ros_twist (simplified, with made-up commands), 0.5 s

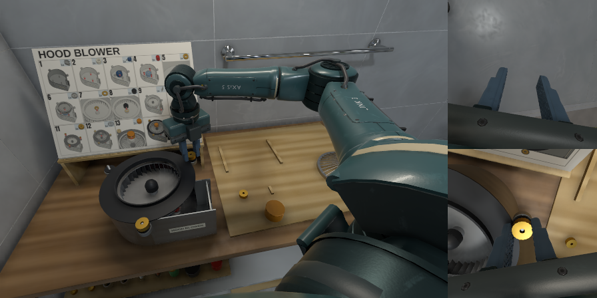R 486 -256 936, 1 1 -100, -7 -100 -1, 25. L -144 375 396, -42 -10 -90, -75 59 29, 41. Base. Head -40 40. Camera 95 -54 1314, 59 -49 -64, -64 -77 0

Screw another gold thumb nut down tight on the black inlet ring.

right_twist: {linear: {x: 0.000, y: 0.000, z: 0.000}, angular: {x: 0.01, y: 0.02, z: -1.99}}
right_gripper: {position: 0.014}
left_twist: {linear: {x: 0.000, y: 0.000, z: 0.000}, angular: {x: 0.00, y: 0.00, z: 0.00}}
left_gripper: {position: 0.041}
cmd_vel: {linear: {x: 0.000, y: 0.000}, angular: {z: 0.000}}
head: {pan: 0.00, tilt: 0.00}
